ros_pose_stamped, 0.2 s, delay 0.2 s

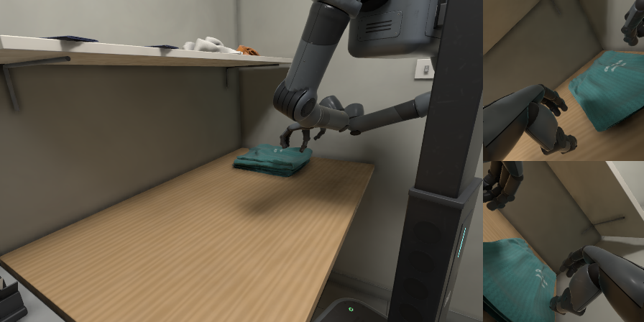R 492 -250 973, 58 -1 -82, 77 34 54, 50, tips 17 14 124, 27 80 125, 6 80 124, -16 80 121. L 423 -43 959, 19 7 -98, -93 -29 -20, 50, tips 17 -14 124, 27 -80 125, 6 -80 124, -16 -80 121. Base. Camera -261 826 1251, 73 -61 -31, -65 -76 -3
right_pose: {position: {x: 0.4916, y: -0.2502, z: 0.9732}, orientation: {x: 0.550, y: 0.779, z: 0.170, w: 0.250}}
right_gripper: {position: 0.0497}
right_thumb: {thumb_x: 0.0173, thumb_y: 0.0136, thumb_z: 0.1240}
right_index: {index_x: 0.0265, index_y: 0.0797, index_z: 0.1248}
right_middle: {middle_x: 0.0056, middle_y: 0.0800, middle_z: 0.1245}
right_ring: {ring_x: -0.0155, ring_y: 0.0799, ring_z: 0.1214}
left_pose: {position: {x: 0.4234, y: -0.0434, z: 0.9589}, orientation: {x: -0.801, y: 0.589, z: -0.059, w: 0.084}}
left_gripper: {position: 0.0495}
left_thumb: {thumb_x: 0.0168, thumb_y: -0.0139, thumb_z: 0.1239}
left_index: {index_x: 0.0265, index_y: -0.0796, index_z: 0.1247}
left_middle: {middle_x: 0.0056, middle_y: -0.0802, middle_z: 0.1245}
left_ring: {ring_x: -0.0156, ring_y: -0.0802, ring_z: 0.1212}
base: {forward: 0.0000, left: 0.0000, turn_left: 0.000}

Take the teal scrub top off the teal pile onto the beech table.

right_pose: {position: {x: 0.4835, y: -0.2507, z: 0.9574}, orientation: {x: 0.562, y: 0.777, z: 0.149, w: 0.242}}
right_gripper: {position: 0.0500}
right_thumb: {thumb_x: 0.0173, thumb_y: 0.0134, thumb_z: 0.1240}
right_index: {index_x: 0.0266, index_y: 0.0800, index_z: 0.1252}
right_ring: {ring_x: -0.0160, ring_y: 0.0797, ring_z: 0.1214}
left_pose: {position: {x: 0.4236, y: -0.0434, z: 0.9591}, orientation: {x: -0.801, y: 0.589, z: -0.058, w: 0.084}}
left_gripper: {position: 0.0497}
left_thumb: {thumb_x: 0.0169, thumb_y: -0.0138, thumb_z: 0.1239}
left_index: {index_x: 0.0267, index_y: -0.0796, index_z: 0.1251}
left_middle: {middle_x: 0.0056, middle_y: -0.0803, middle_z: 0.1245}
left_ring: {ring_x: -0.0159, ring_y: -0.0800, ring_z: 0.1212}
